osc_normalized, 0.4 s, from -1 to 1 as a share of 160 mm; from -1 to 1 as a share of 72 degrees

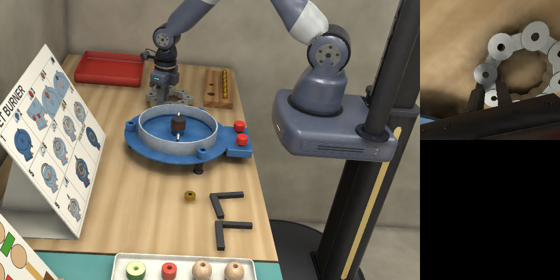R 509 -138 26, 0 0 -100, -38 -93 0, 22. Base. Camera 486 1201 701, -9 -86 -51, -99 4 11

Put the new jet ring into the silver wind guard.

[-0.006, 0.002, 0.251, 0.000, 0.000, 0.000, 1.00, 0.000, 0.000, 0.000]
